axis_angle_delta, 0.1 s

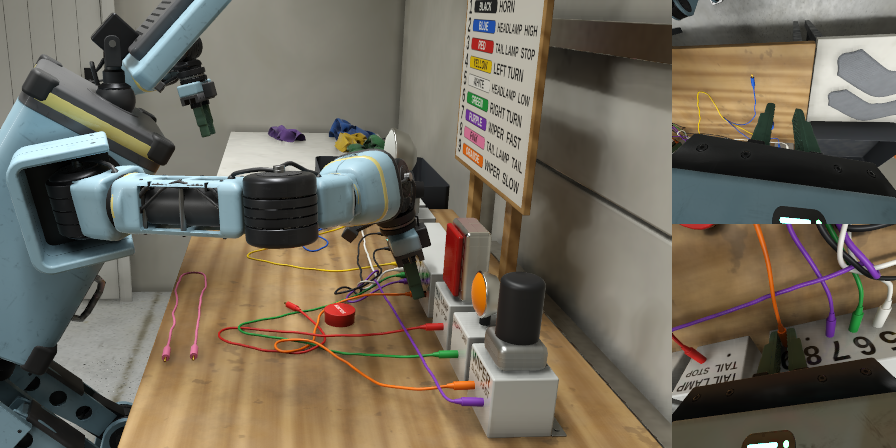R 610 -298 45, 31 -7 -95, 25 97 1, 11. L 363 394 218, 23 -14 -96, 50 87 0, 26. Base. Camera 79 -1334 519, 33 90 -30, 94 -33 3

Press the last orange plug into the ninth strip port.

right position: 1.2 -0.4 0.0; rotation: -0.12 -0.99 -0.05 2.1; gripper: 0.0
left position: 0.3 -0.1 0.0; rotation: 0.20 0.98 -0.02 0.2
base: 0.0 0.0 0.0
